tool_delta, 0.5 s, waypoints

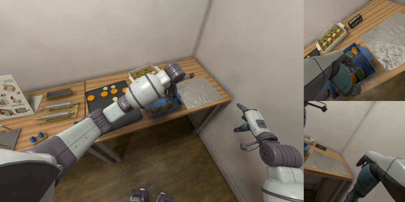R 479 583 317, 9 83 55, 14 -56 82, 86, tips 21 -14 152, 22 130 153, 9 54 93. L 125 623 463, 15 91 -40, 30 -42 -85, 54, tips 21 -20 153, 34 -95 154, 9 -95 154. Base. Head 9 53. Camera 1519, 0 80 60, 100 0 0

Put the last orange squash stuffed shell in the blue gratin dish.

R501499500500500500501t500500500i500500500m500500500 L311498488513484568499t500500500i500500500m500500500 B500500500
